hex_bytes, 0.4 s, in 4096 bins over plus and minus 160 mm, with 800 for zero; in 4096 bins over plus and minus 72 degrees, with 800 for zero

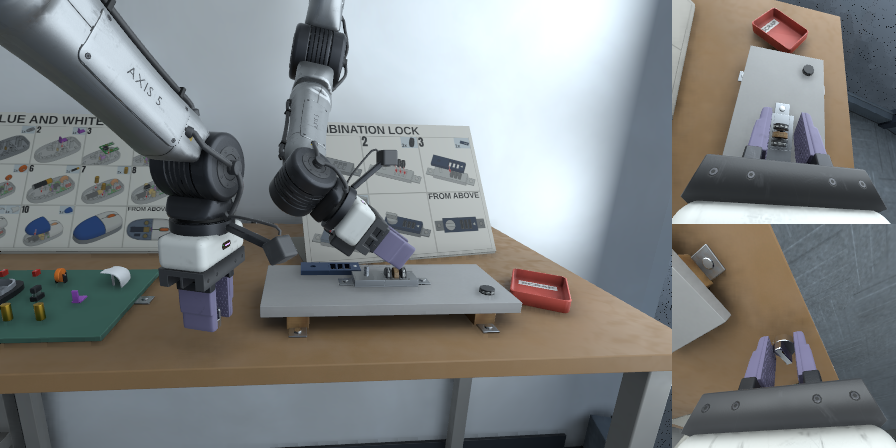R -144 226 421, 0 100 0, -22 0 -98, 25. L 97 187 553, 82 57 7, 9 0 -100, 30. Base. Camera 275, 1 26 97, 100 -3 0

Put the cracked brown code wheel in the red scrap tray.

800800800800800800FFF76380888C800800800AE5800800800
